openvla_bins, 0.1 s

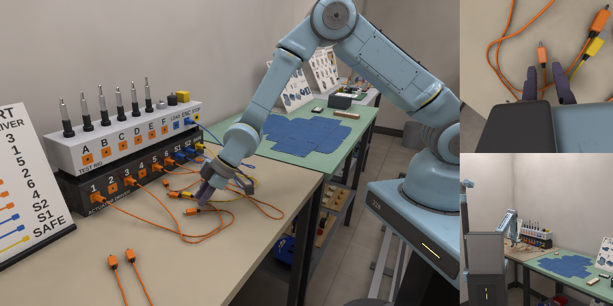R -71 121 752, -54 82 18, -31 -39 87, 24. Base. Camera 1325, 1 -91 -41

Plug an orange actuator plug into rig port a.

124 134 129 128 128 128 83 128 128 128
